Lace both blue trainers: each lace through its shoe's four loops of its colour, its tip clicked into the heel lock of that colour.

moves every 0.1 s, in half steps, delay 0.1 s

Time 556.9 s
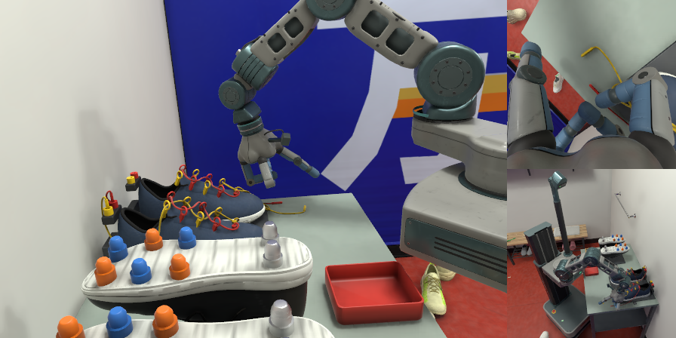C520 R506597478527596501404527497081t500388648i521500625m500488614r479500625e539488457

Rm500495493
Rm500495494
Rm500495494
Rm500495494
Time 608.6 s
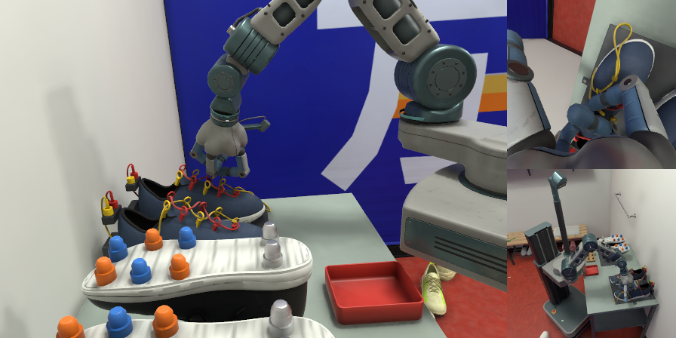C520 R473582464480592533458522412084t500374636i507500631m500477598r492500630e540475436

R494504481498508498500
R492504481498508500500
R490504481
R490502483i498500499r503500497
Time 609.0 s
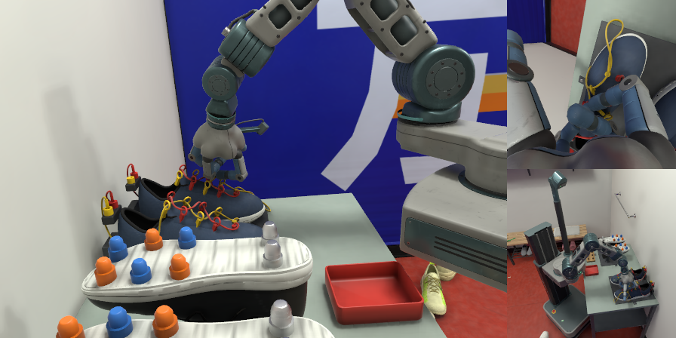C520 R472583461483593533453522414084t500374636i507500631m500477598r492500630e538476434

R494500485494498503500
R496500487485498506500
R497500490472496512500
R495502491463494517500
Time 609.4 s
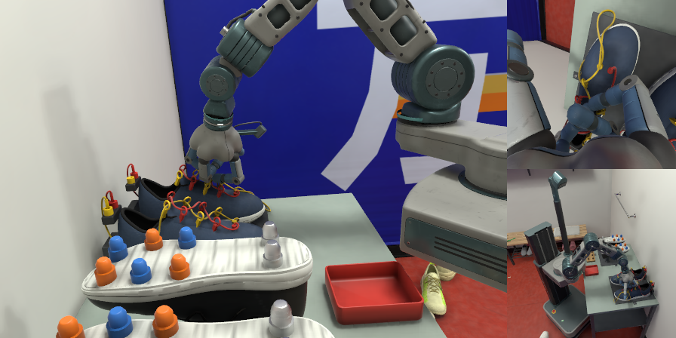C520 R471583457480594528453516413084t500374636i507500631m500477598r492500631e538476434

R495500491466496516500
R493500489472498512500
R493504491479496509500r503500497
R496506497485496508500
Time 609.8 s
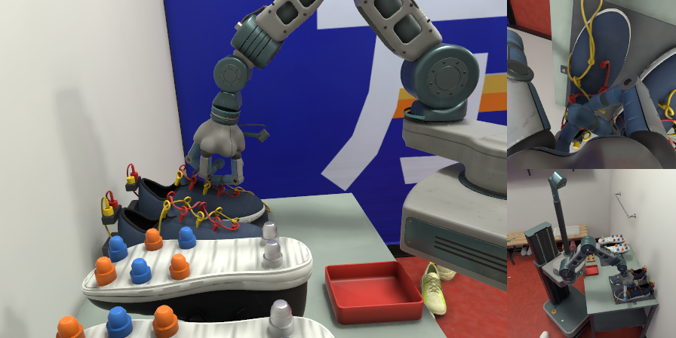C520 R469584454470595506455491411084t500374636i507500631m500477598r492500631e544475443

R496508499
R498510502496498501500
hold
hold
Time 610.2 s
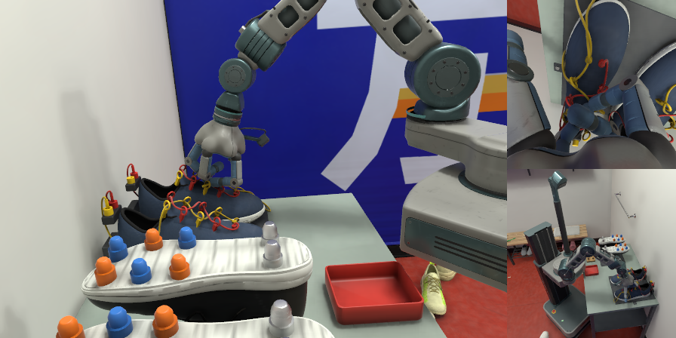C520 R468585454467594498457483411084t500374636i507500631m500477598r492500630e544476447

Ri504500503r500500499
Ri502500500r501500500
Rr500500501
R500504500i504500503
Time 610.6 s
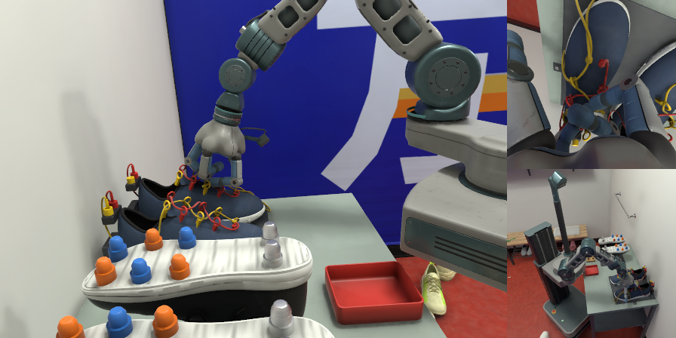C520 R468585454467594497457483411084t500374636i508500631m500477598r492500630e544476447

hold
hold
Ri504500503
Ri504500503
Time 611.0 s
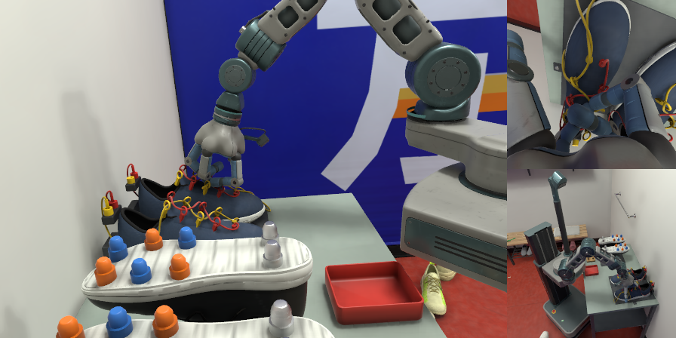C520 R468585454467594497457483411084t500374636i509500631m500477598r492500631e544477447

hold
Ri504500503
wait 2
R500504500i510500507
R500502502
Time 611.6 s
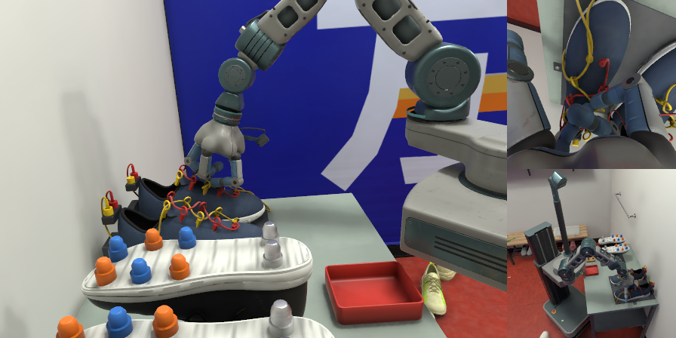C520 R468585454467594497457483411084t500374636i511500631m500477598r492500631e544477447

R502498502i510500507
R505492505502502500500i511500507
R512480502505504507500i511500507
R519470496510506513500i511500506
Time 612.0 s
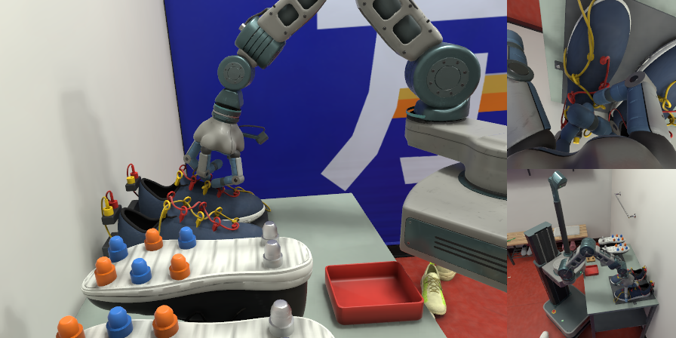C520 R468583454466594498457483411084t500374636i519500637m500477598r492500631e545476447

R525462481523512527500i512500506
R528462471535516539500i512500505
R527470463544518546500i512500505
R519480462546518546500i512500504
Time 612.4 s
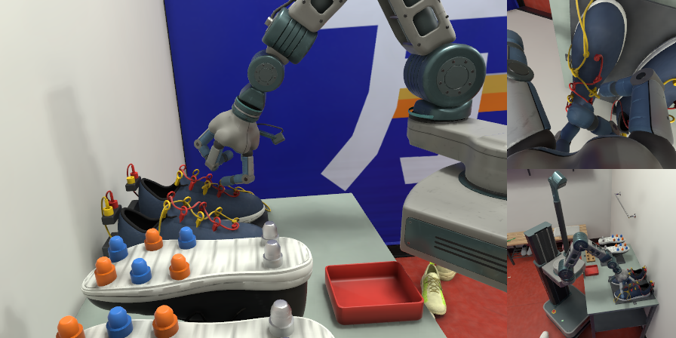C520 R473575451447583519452489413084t500374636i532500644m500477598r492500631e555469439

R506488467537512537500i508500504
R499494474525506525500i505500503e465530429
R500498488514504514500i503500503e481526461
R501500496i503500503
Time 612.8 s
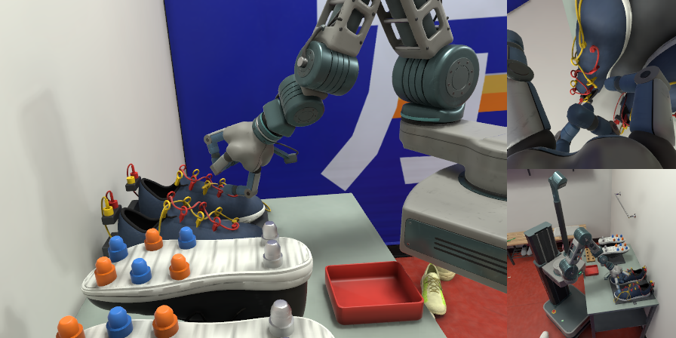C520 R474573445432562540447497415084t500374636i542500648m500477598r492500631e551471422

Ri503500503
Ri504500503
Rt500517514i488500490m500510510r490500495
Rt500558531i477500477m500535524
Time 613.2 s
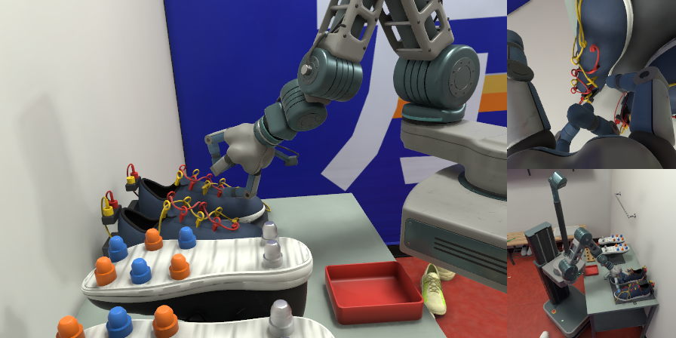C520 R474573445432560541447497415084t500374636i546500652m500477599r492500631e550473420

Rt500599527m500539526
Rt500604507m500530515r495500497
Rt500567494m500514504r496500498
Rt500530491i497500495m500505500
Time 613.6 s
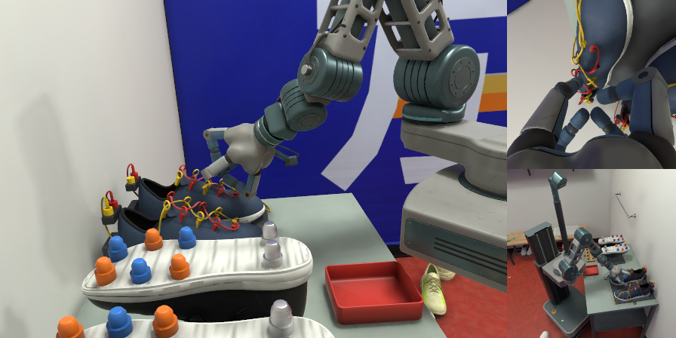C520 R474573445432560541447497415014t500481665i523500629m500513624r482500626e550473420

Rt500511495i498500495m500506501
hold
hold
Rt500492501m500495502
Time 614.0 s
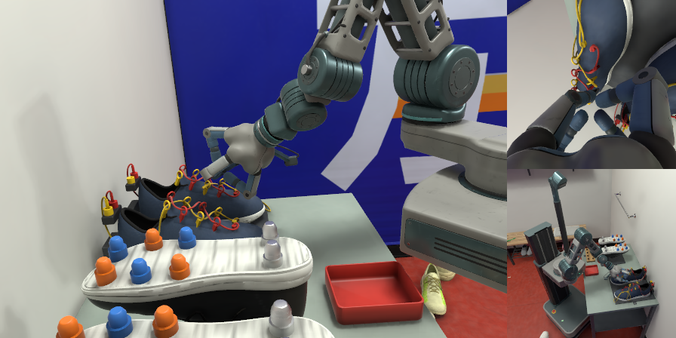C520 R474573445432560541447497415002t500499658i521500625m500520624r479500625e550473420

Rm500495502
Rt500491500m500495502
Rt500473509m500495502
Rt500473508m500495501
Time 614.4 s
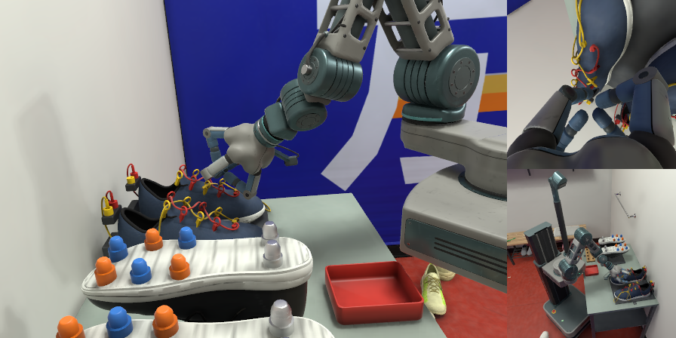C520 R474573445432560541447497415007t500490659i521500624m500515626r479500625e550473420

Rt500473507m500495501
Rt500472503m500494500
Rt500472501m500494499
Rt500472498m500493497
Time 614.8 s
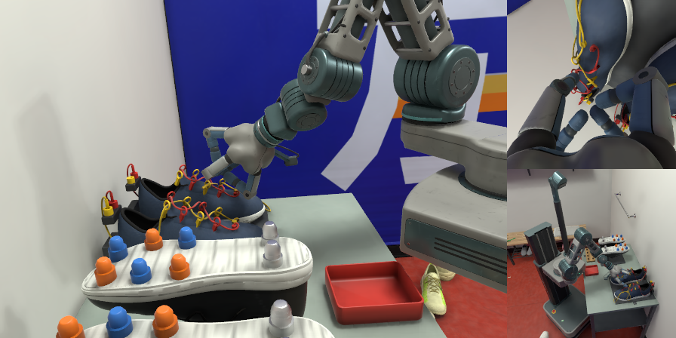C520 R474573445432560541447497415038t500451669i521500624m500509628r479500625e550473420

Rt500476496m500493496
Rt500478495m500493496
Rt500479493m500493496
Rt500489495m500495500
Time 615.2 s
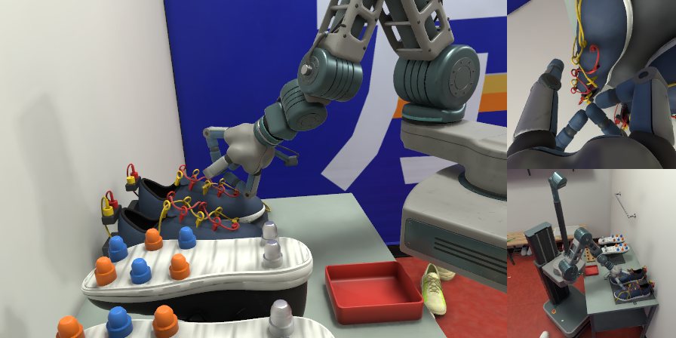C520 R474573445432560541447497415062t500420664i521500624m500501623r479500625e550473420

Rt500486494m500494497
Rt500479489m500494494
Rt500478488m500493492
Rt500482489m500494493
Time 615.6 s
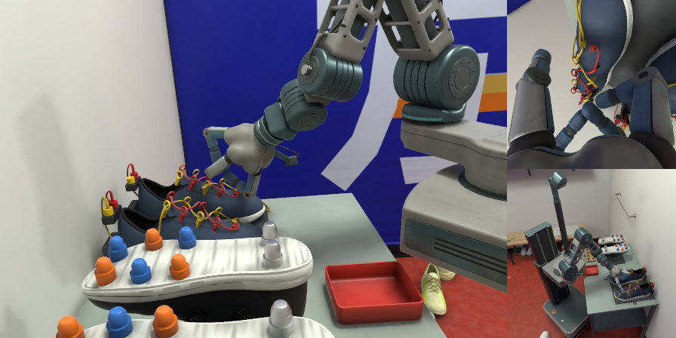C520 R474573445432560541447497415077t500398654i521500624m500494619r479500625e550473420

Rt500483487m500494494
Rt500485487m500494494
Rm500495494
Rm500495494
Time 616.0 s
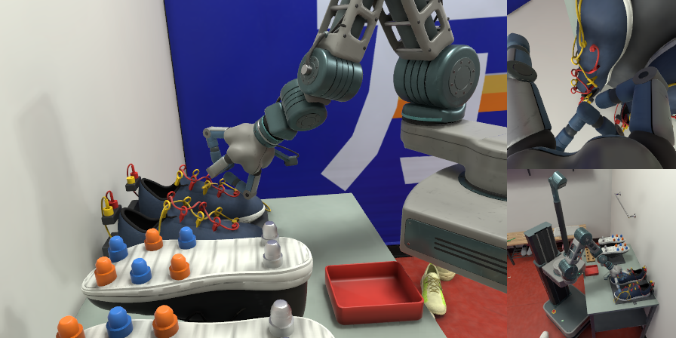C520 R474573445432560541447497415091t500377638i521500624m500486612r479500625e550473420

Rm500495494
Rm500495494
Rm500495493
Rm500495493
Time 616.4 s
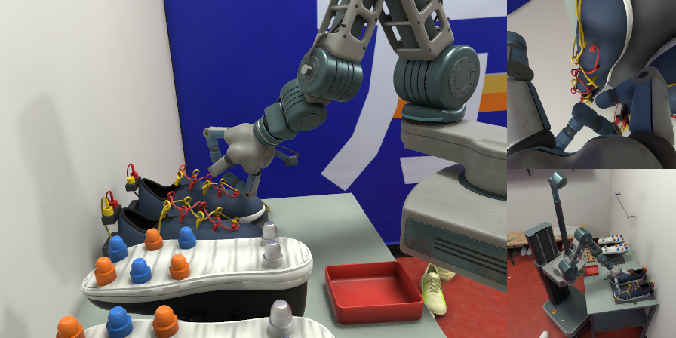C520 R474573445432560541447497415085t500377638i521500624m500481605r479500625e550473420

hold
R498504502
R494508503498502502500
R487514506496502501500
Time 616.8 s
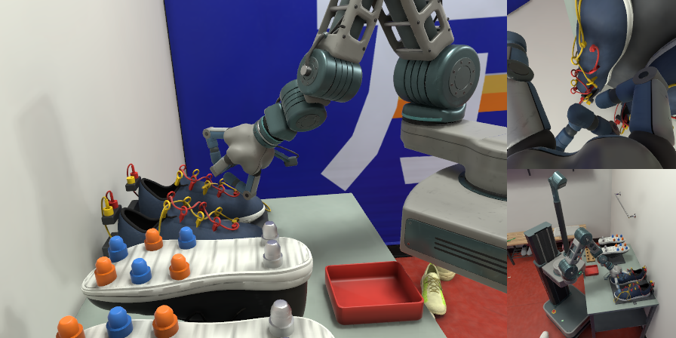C520 R474573445432560541447497415081t500377638i521500624m500477599r479500625e550473420

R483520510496502501500
R480522512494502503500
R479524509494502503500
R479524509494502503500
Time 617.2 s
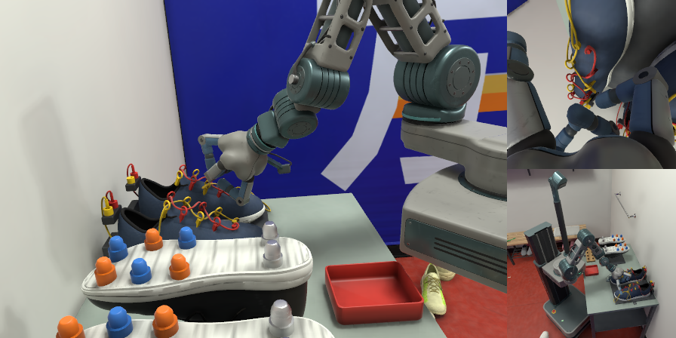C520 R470577447431561540445493417081t500377638i521500624m500476598r479500625e546476421

R481522510496502501500
R483520510496502501500
R485518508
R487512508
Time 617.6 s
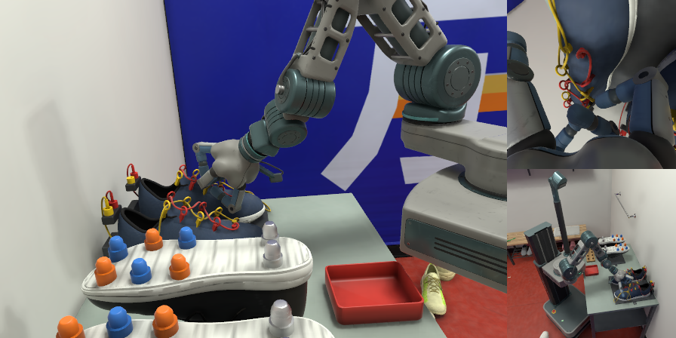C520 R466582449431561539444489418081t500377638i521500624m500476598r479500625e541480422

R489508507
R491506505
R496506501
R498502500
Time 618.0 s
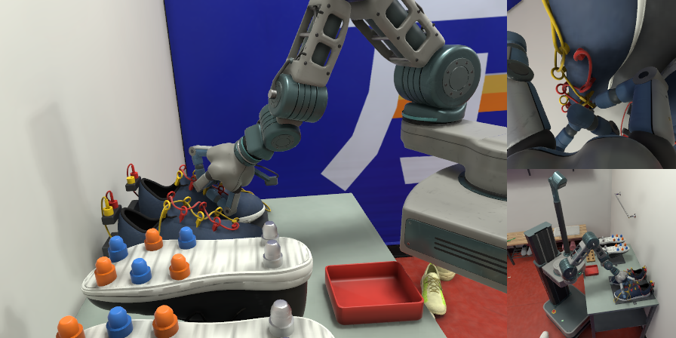C520 R464584450431561539444489418081t500377638i521500624m500476598r479500625e538482422

hold
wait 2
Ri495500502r505500502
hold
Ri495500502r505500502
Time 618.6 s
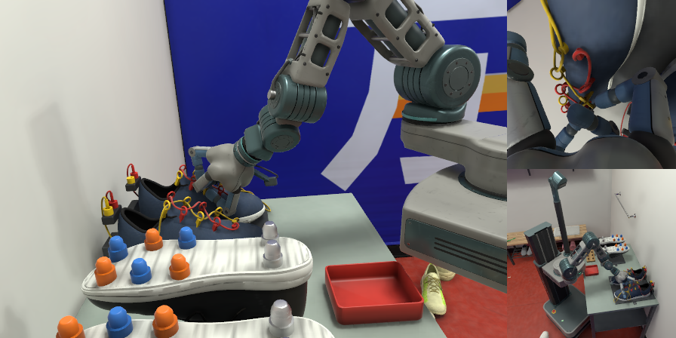C520 R463584450431561539444489418081t500377638i519500625m500476598r481500626e538482422

Ri495500502r505500502
Ri495500502r505500502
Ri495500501r505500501
Ri494500501r506500500
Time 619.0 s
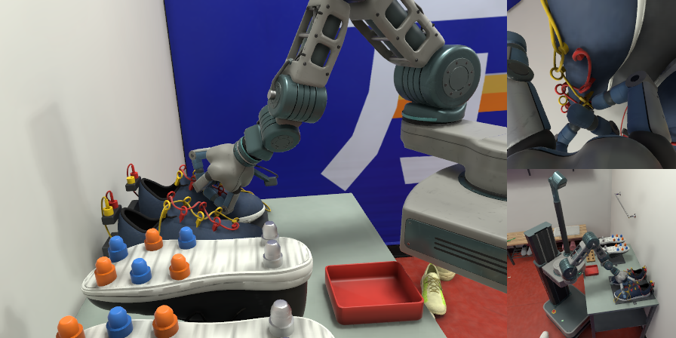C520 R463584450431561539444489418081t500377638i513500628m500476598r487500628e538482422

Ri494500499r506500498
Ri494500498r507500497
Ri493500496r507500496
Ri493500496r507500496
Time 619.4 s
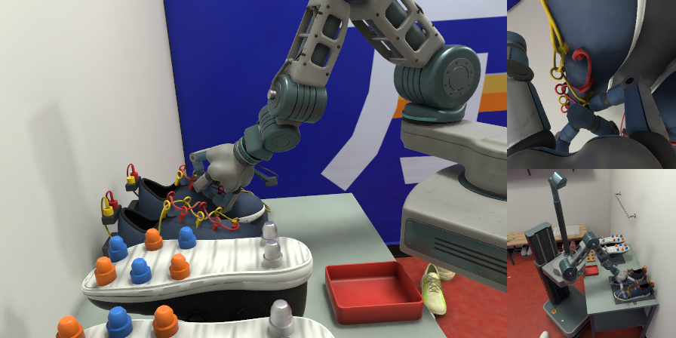C520 R463584450431561539444489418081t500377638i508500628m500476598r492500628e538482422

Ri493500495r507500495
hold
R498500498r507500494
R497498494
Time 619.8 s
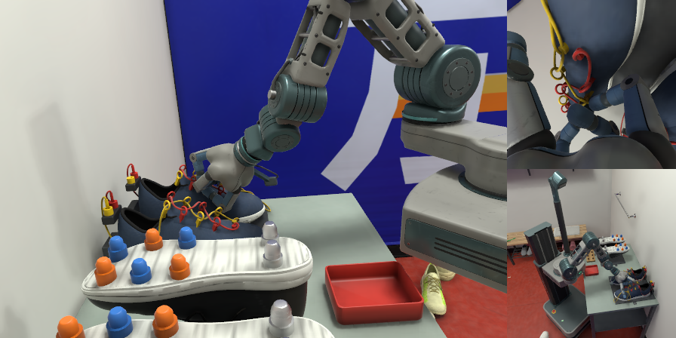C520 R463584450431561539444489418081t500377638i508500629m500476598r492500629e538482422

R494496487
R492492481
R497482475
R506472473498500498500
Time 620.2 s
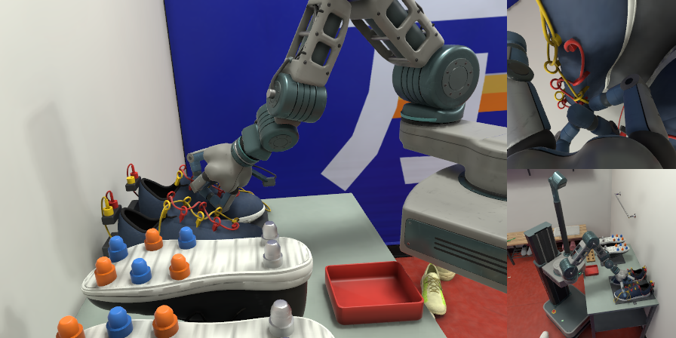C520 R462583447431561539444489418081t500377638i508500629m500476598r492500630e538481421

R524454473497496496500
R542440471495492491500
R558426471494490487500
R568418471492490483500
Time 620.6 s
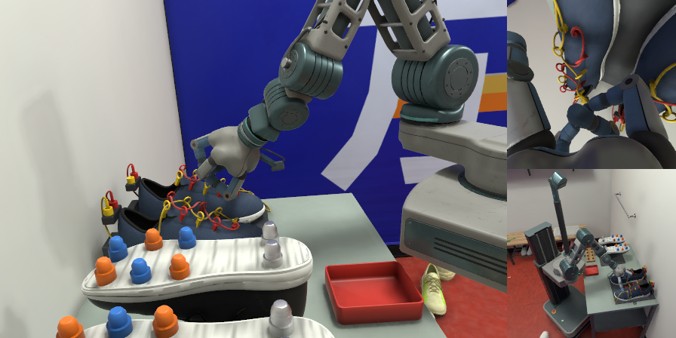C520 R469572441433565534447489416081t500377638i508500629m500476598r492500630e547473422

R574416471492488481500
R576416472492488481500
R574416471492488481500
R574416471492488481500
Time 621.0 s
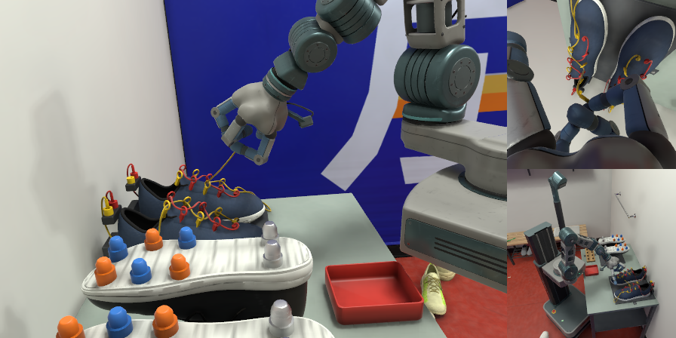C520 R485555434439575526453491412081t500377638i508500629m500476598r492500630e573462432

R574416471494488481500
R575416469495488479500
R573416469495488479500
R572418471495490479500e541508538
